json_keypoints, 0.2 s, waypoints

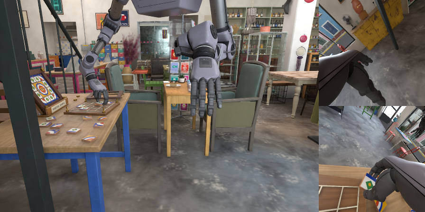R 88 -416 862, 1 -7 -100, -8 99 -7, 43, tips 15 17 124, 23 75 126, 5 75 125, -12 42 56, -28 40 51. L 280 320 1005, 0 0 -100, -86 -50 0, 96, tips 15 12 123, 26 -105 124, 5 -106 125, -16 -106 122, -40 -102 103. Base. Camera 783 589 1162, -75 -61 -27, -63 78 -1
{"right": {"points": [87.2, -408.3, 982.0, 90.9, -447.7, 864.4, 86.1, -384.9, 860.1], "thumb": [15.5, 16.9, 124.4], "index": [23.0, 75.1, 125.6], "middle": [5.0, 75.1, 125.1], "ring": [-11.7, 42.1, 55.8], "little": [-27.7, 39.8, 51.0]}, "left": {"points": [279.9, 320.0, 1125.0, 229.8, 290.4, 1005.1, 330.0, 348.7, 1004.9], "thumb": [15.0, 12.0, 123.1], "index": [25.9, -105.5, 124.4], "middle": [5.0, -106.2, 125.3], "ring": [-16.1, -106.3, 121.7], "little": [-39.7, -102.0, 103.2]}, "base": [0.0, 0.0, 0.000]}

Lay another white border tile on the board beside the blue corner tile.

{"right": {"points": [34.0, -451.5, 975.9, 43.4, -484.4, 858.3, 29.4, -438.3, 854.3], "thumb": [16.1, 31.3, 121.6], "index": [22.1, 67.5, 124.5], "middle": [5.0, 67.6, 123.2], "ring": [-11.6, 42.2, 55.7], "little": [-27.4, 39.9, 50.9]}, "left": {"points": [279.7, 320.2, 1125.0, 229.6, 290.8, 1005.1, 329.9, 349.1, 1005.0], "index": [25.9, -105.4, 124.4]}, "base": [-0.1, 0.0, 0.000]}
